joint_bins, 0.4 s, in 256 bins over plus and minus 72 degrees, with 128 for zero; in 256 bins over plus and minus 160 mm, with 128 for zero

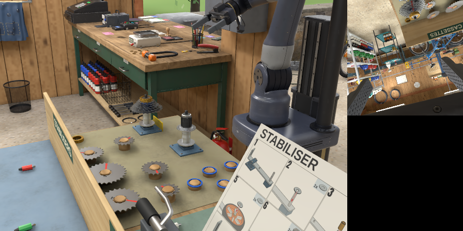R joints 100 -10 113 63 93 76, 221 -227 1220, 90 0 -44, 2 100 2, 110. Torso joints 512. Base. Camera 987 1044 1457, -42 -83 -37, -89 45 -1

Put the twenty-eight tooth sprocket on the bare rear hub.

115 132 125 129 119 119 255 128 128 128 128
